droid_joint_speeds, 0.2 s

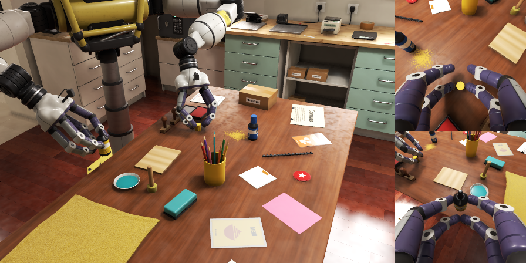R joints 81 51 -83 81 -72 53 -127, 917 -333 110, 36 58 -73, 85 -53 0, 35, tips 30 -29 235, 29 31 235, -29 11 229, -29 -12 229. L joints 93 29 -104 96 -121 58 -26, 887 117 46, 55 -14 -82, -26 -97 -1, 33, tips 30 31 233, 29 -28 233, -29 -28 233, -29 28 233. Torso joints 547. Camera 1994 -514 739, -76 42 -50, 50 86 -3

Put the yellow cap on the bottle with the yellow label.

[0.00, 0.00, 0.00, 0.00, 0.00, 0.00, 0.00, 0.90, 0.000, 0.000, 0.000, 0.000, 0.000, 0.000, 0.000, 0.000, 0.000, 0.000, 0.000, 0.000, -0.02, 0.00, -0.01, -0.01, -0.02, -0.01, 0.00, 0.90, 0.000, -0.016, 0.016, 0.000, -0.008, 0.024, 0.000, -0.004, 0.024, 0.000, 0.004, 0.024, -0.004]
